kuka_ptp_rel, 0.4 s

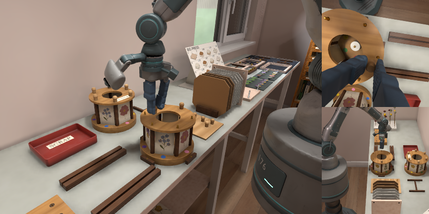R joints 15 27 111 -1 42 37, 515 -128 196, -1 -1 -100, 78 63 -1, 17. Torso joints 225. Base. Camera 530 488 496, -6 -90 -43, -100 6 2

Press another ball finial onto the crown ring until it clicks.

PTP_REL {A1 -1.16, A2 1.70, A3 -0.18, A4 0.01, A5 -1.55, A6 1.15}
GRIP(0.0)
